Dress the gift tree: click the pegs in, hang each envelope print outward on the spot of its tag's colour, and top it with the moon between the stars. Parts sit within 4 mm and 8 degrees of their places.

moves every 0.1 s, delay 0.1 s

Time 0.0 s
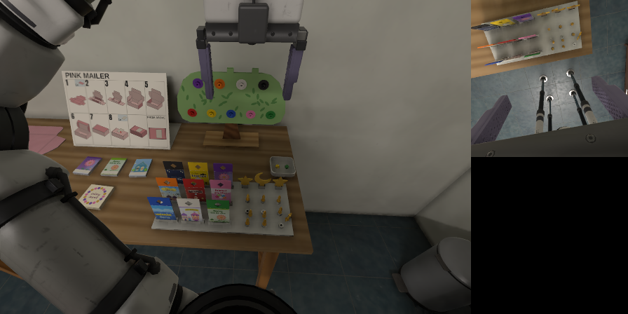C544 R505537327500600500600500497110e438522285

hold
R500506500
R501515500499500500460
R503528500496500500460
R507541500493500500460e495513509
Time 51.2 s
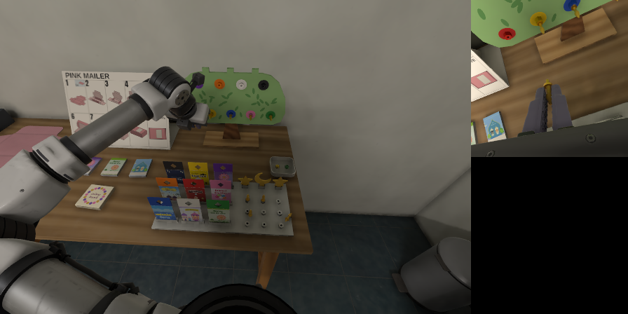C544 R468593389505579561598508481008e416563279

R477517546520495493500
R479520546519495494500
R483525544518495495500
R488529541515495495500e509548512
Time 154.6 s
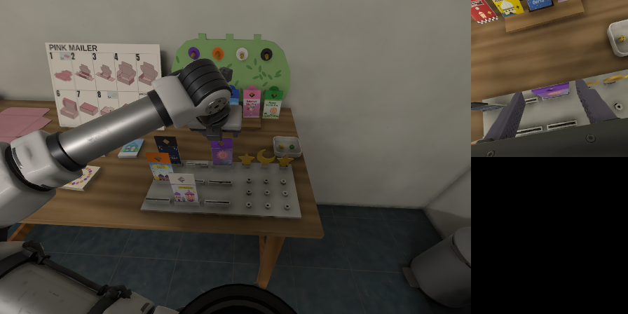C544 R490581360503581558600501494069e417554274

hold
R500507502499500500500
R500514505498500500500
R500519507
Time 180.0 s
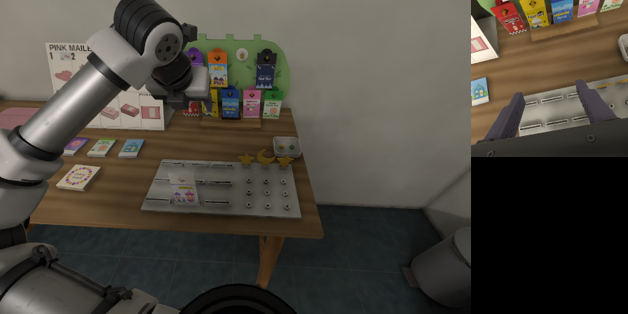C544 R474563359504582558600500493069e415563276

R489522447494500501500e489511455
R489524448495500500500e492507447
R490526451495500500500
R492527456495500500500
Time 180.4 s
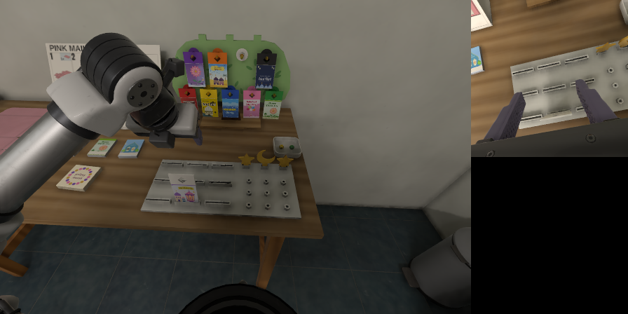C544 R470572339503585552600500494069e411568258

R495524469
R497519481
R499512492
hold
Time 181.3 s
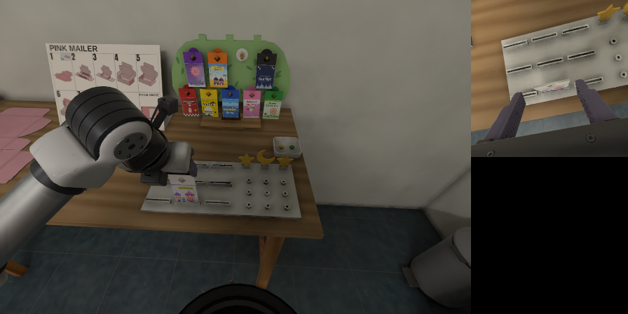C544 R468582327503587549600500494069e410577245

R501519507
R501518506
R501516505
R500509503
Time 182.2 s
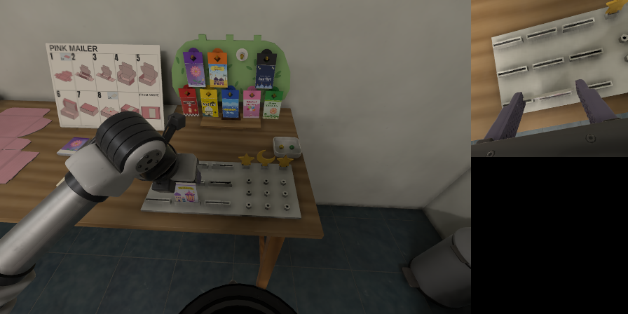C544 R469592331503588548600500493069e410583246

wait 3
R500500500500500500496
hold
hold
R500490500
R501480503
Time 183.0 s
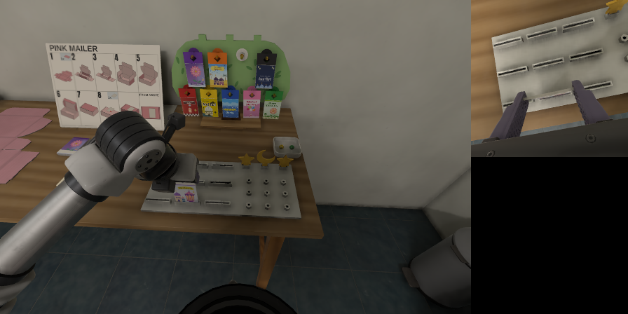C544 R469592331503588548600500493060e410583246

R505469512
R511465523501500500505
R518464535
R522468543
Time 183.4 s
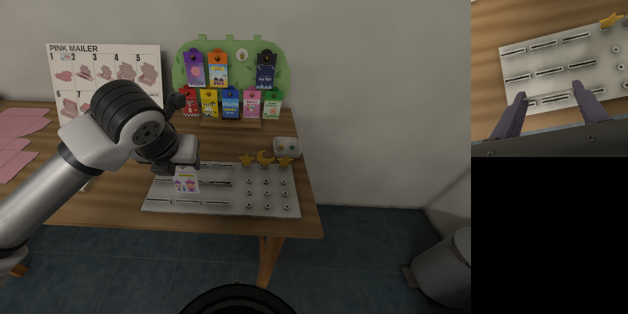C544 R470582335503588548600500494061e410574253

R525473549
R525476551502500499500
R525477551
R525479552502500500500
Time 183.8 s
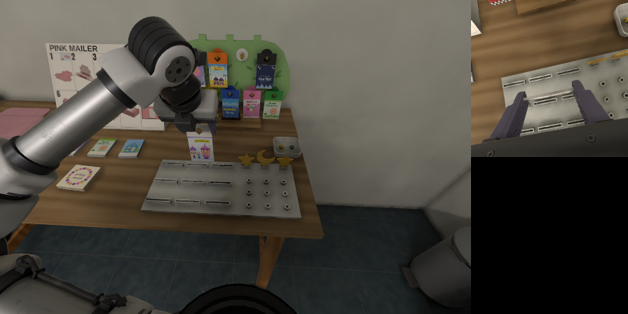C544 R480570354503588548600500494060e415559274

R525481553
R525482553
R524483553502500500500
R524484554
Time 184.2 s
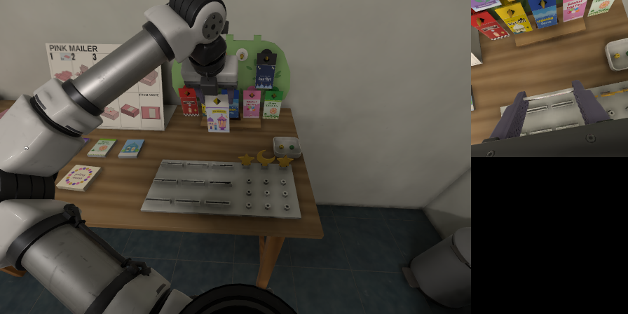C544 R490562374503587549600500494060e426550292

R524486555
R523487556502500500500
R520488555
R517490553
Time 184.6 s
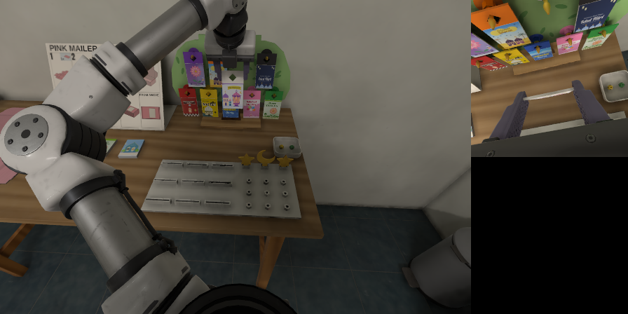C544 R500556396503586550600500493060e440543307

R512494543
R507498531
R501500516
hold
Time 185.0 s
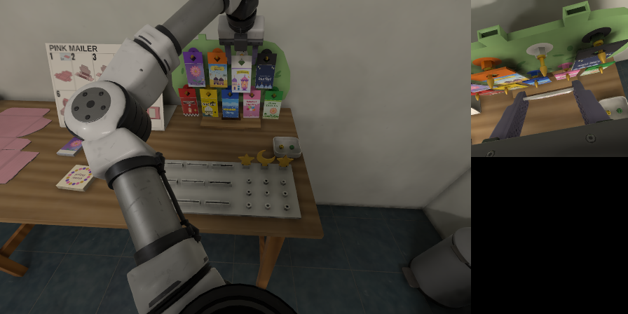C544 R505553413503586551600500493060e454541317

R499501501
hold
hold
R500499504
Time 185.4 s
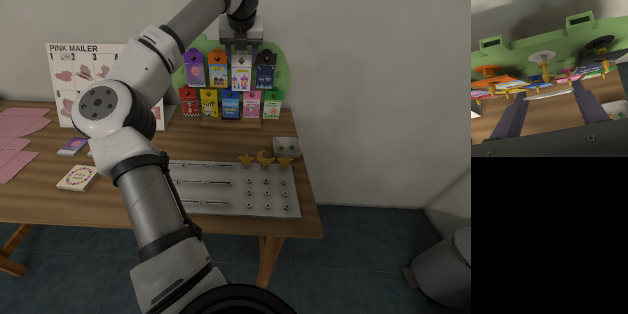C544 R505553415503586552600500494060e455541318

R500499509501500500500
R501499513
R501501514
R501501514
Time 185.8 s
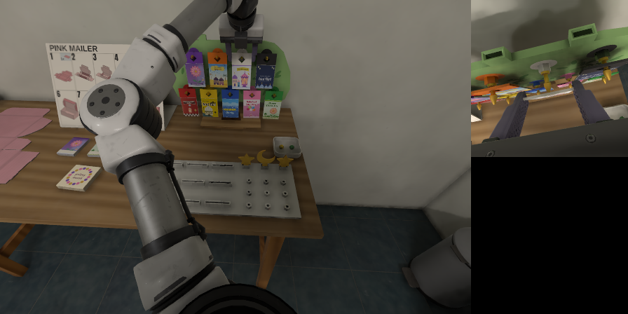C544 R505553418503585552600500494060e457541319

R501501513
R500502509
R500503505
R500503502
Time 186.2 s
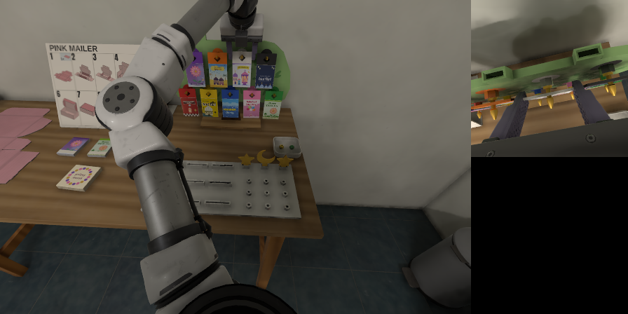C544 R506553423503585552600501494060e461542322

R500502501
hold
hold
hold
R500500500500500499514
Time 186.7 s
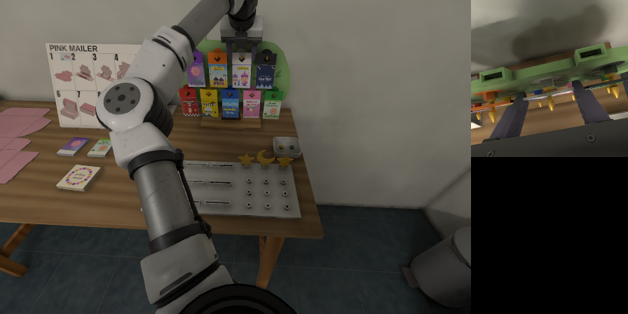C544 R506554423503585552600501494060e461542322

R500500500500500499509
hold
hold
hold
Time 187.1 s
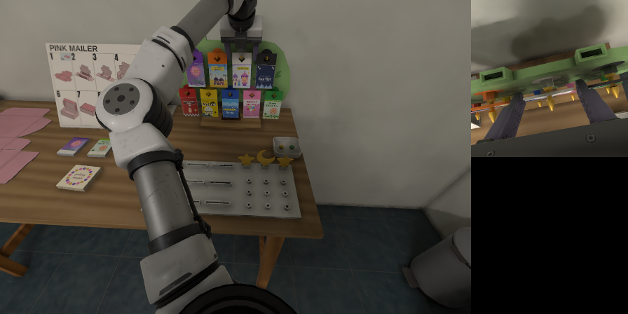C544 R506554423504585552600500494069e460542322

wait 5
R500501500e499500501
Re497498501
Re495496501
Re494494501
Re494493500
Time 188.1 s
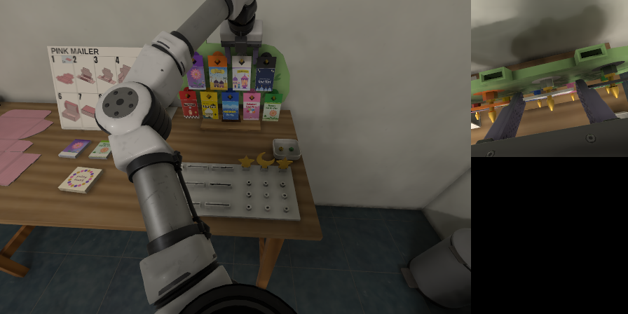C544 R506557423504585552600500494069e459545322

Re494491500
Re493491500
Re493490500
Re493490500
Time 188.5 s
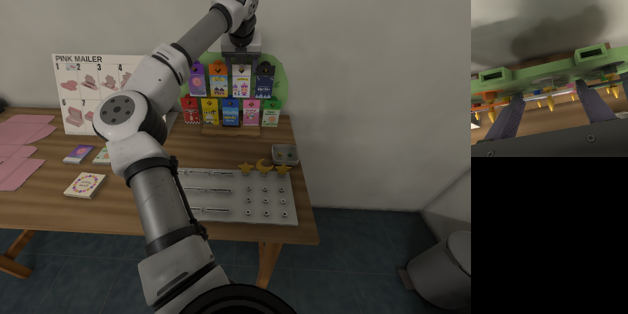C544 R506564423504585552600500494069e457548322

Re494490500
Re494490500
Re495490500
Re495491500
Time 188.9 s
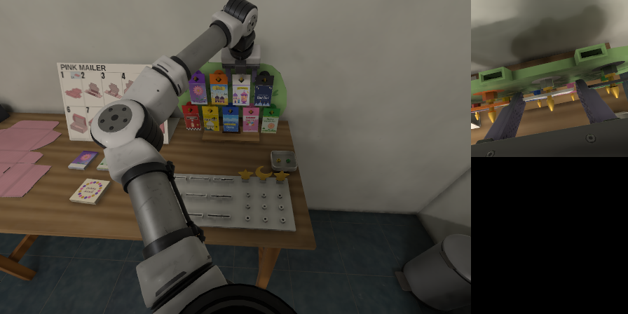C544 R506572423504585552600500493069e454552322

Re495491500
Re495490500
Re496489500
R500500500e496491500
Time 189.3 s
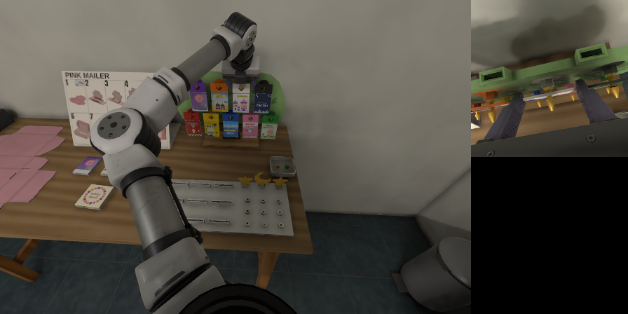C544 R506580423504585552600500493069e452556322

Re496490500
R500499500e496489500
Re496490500
Re497491500
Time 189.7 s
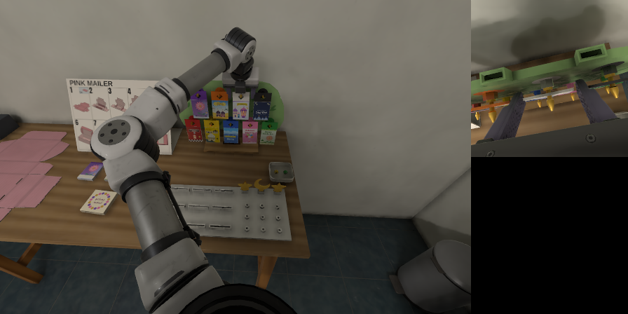C544 R506588423504585552600500493069e451560322

R500500500e498492500
Re499494501
R500499500
hold
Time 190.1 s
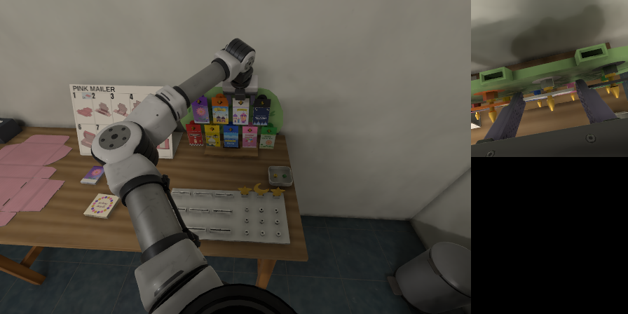C544 R505593423504585552600500493069e450562322

hold
hold
hold
R500496492
R499493483500499500471
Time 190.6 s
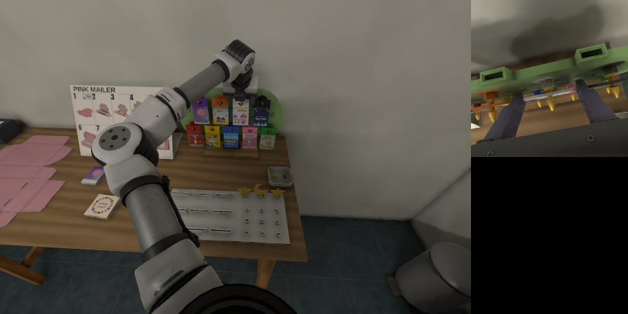C544 R505593423504585552600500493069e449562322

R499493471498496499500
R499496464496493497500
R501501463493489494500
R501506464491486492500
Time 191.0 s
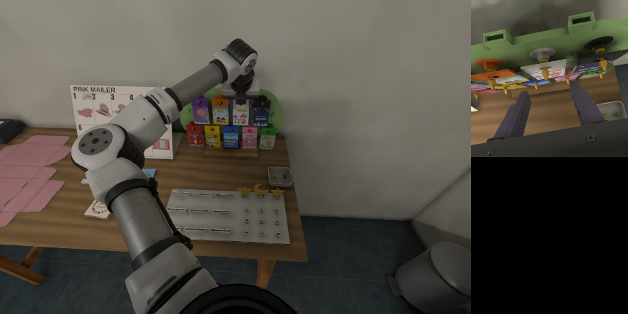C544 R505591411503587550600497500046e444560317

R501510466489484491500
R501511466489484491500
R501512467489484491500
R502513467489484491500e490510493
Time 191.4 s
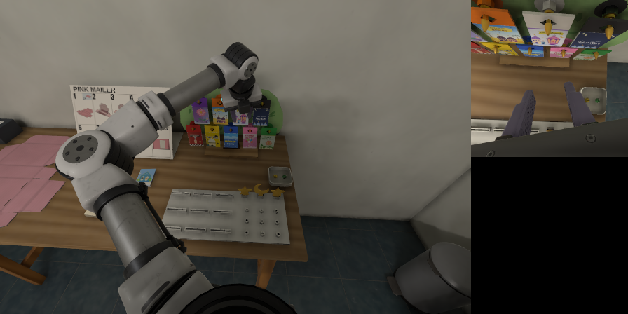C544 R506595398504592539597486522040e440561314

R502514467489484491500e490512493
R502514468490484491500e489515492
R502514468490484491500e488514490
R502514468489484491500
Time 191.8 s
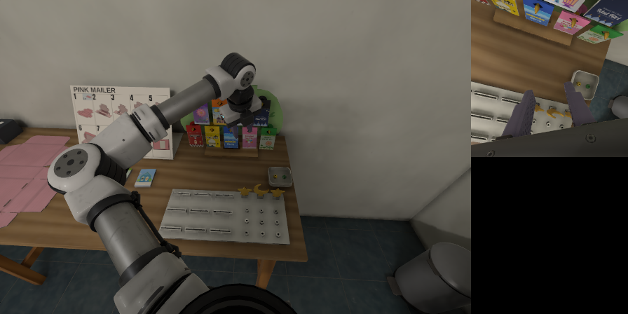C544 R506601385508596527587480546040e436566311

R502515468489484491500
R502516469490484491500
R501516469490484491500
R501516469489484491500
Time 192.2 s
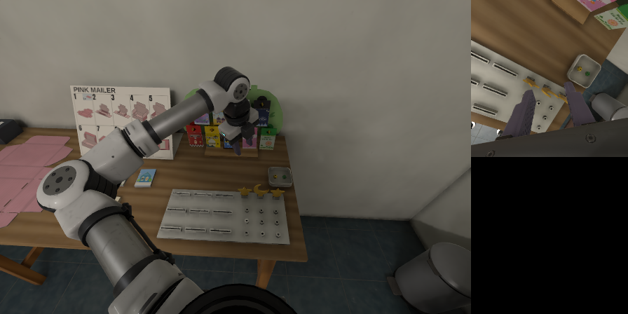C544 R507607372516597516571477566040e431571306

R502517469489484491500
R502517469490484491500
R502517469490484491500
R501517469490484491500
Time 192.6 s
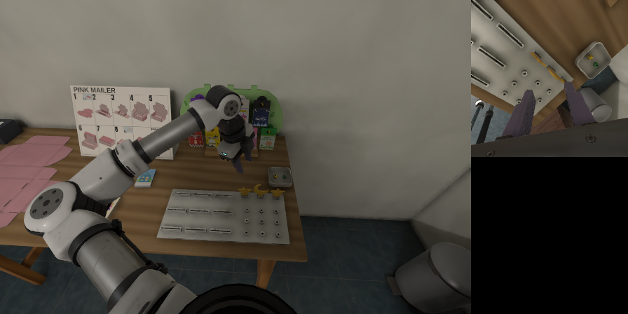C544 R508614359525596507551480583040e426578300

R502518470490484490500
R502518470490484490500
R501518470489484491500
R501519470489485491500
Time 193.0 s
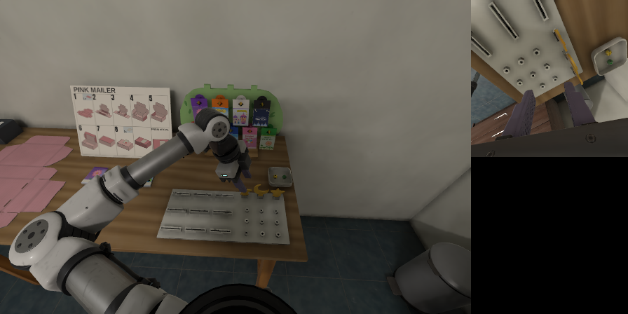C544 R508621347537593501529487595040e421587290

R501520470490485491500
R501521471491486492500
R500519475494490495500
R500517482496495497500
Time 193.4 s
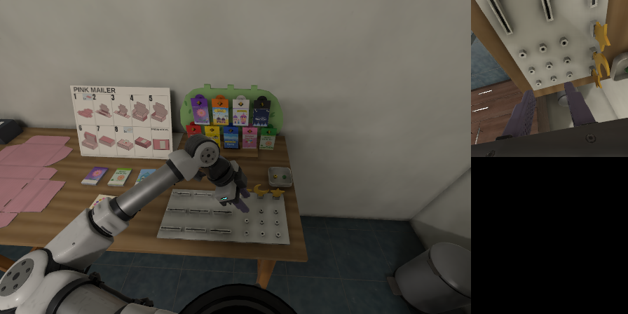C544 R509629335548588498508498600040e417597277

R500511490499498499500
hold
R500500500500500500500
hold
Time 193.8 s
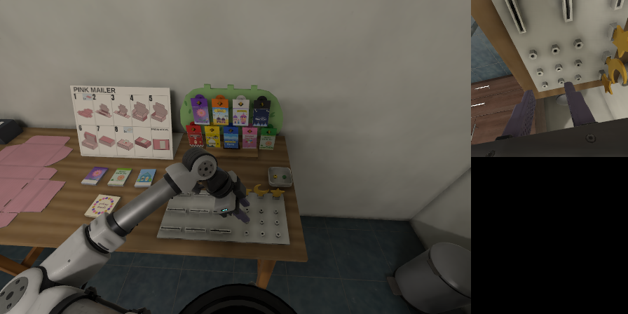C544 R509633332549587498505500600040e416601271

hold
B504500500
B516500500
B533500500
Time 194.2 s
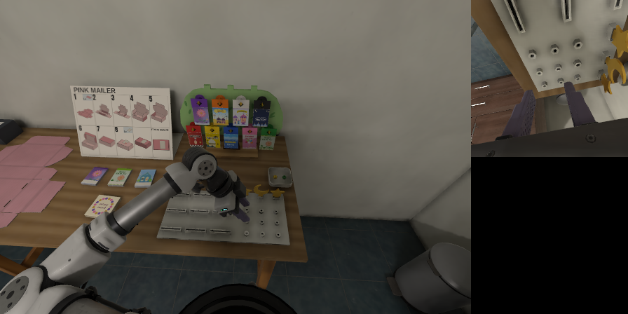C544 R509632332549587498505500600040e416601271

B547500500
B555500500
B555500500
B548500500
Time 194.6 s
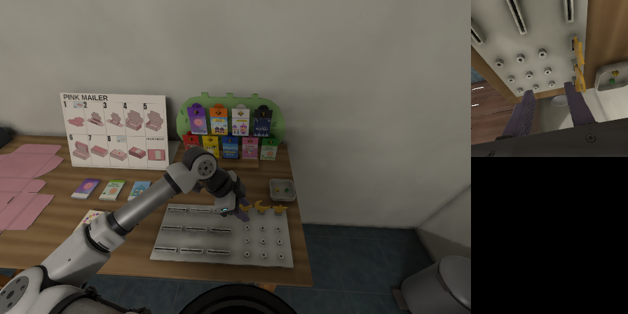C544 R509633332549587497505500600040e416601268

B534500500
B517500500
hold
hold
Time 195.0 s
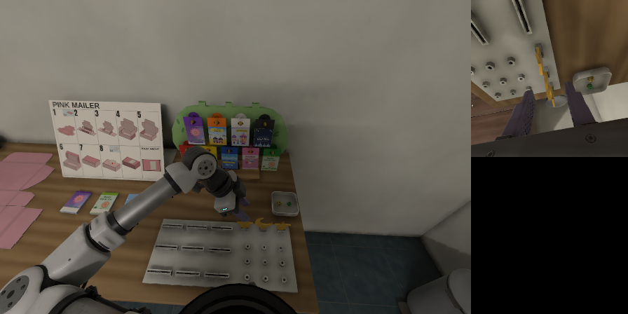C544 R509633332549587497505500600040e416601271

hold
hold
hold
hold
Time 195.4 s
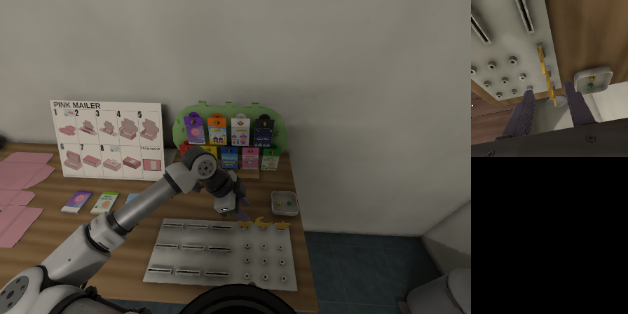C544 R509633332549587497505500600040e416601271

R500507499500500500480
R500515499
R500523498500501499500
R499526498
R499526498
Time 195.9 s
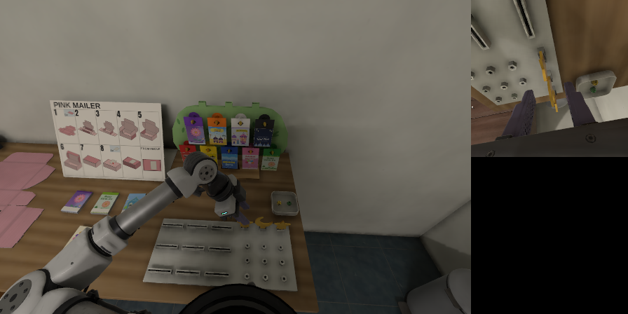C544 R509638331550587497506500600040e417603270

R500524499
R500520500
R500516500
R500509500
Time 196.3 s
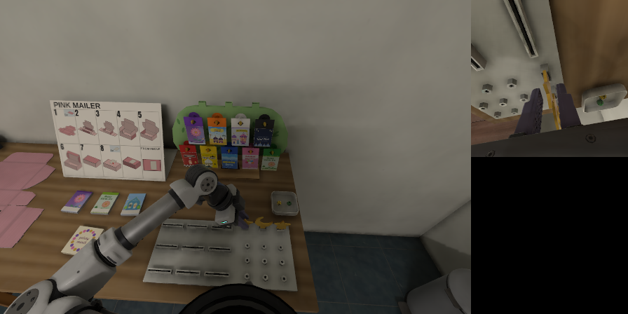C544 R509647331550587497506500600020e418608267

hold
hold
R500500500500500500480
hold
hold
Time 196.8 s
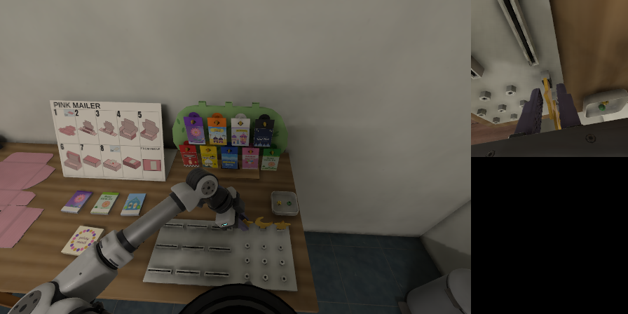C544 R509650331550587497506500600020e418609267

hold
hold
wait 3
R500491500
R500480502
